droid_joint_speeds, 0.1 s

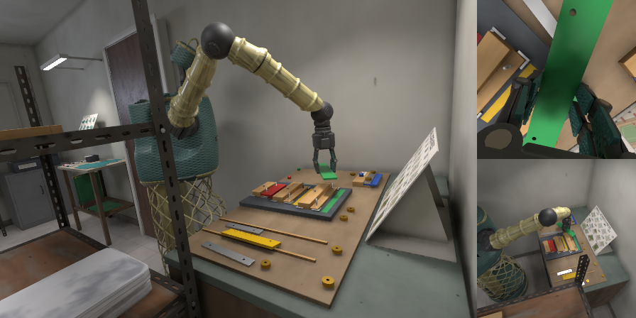R joints 135 39 18 102 -55 -51 -61, 741 -380 126, 1 1 -100, 100 -1 1, 50. Torso joints 675. Camera 562 -1425 404, -17 97 -19, 98 15 -12

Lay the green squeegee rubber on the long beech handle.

[0.16, 0.16, -0.41, -0.16, 0.18, 0.00, 0.52, 0.65, -0.001]
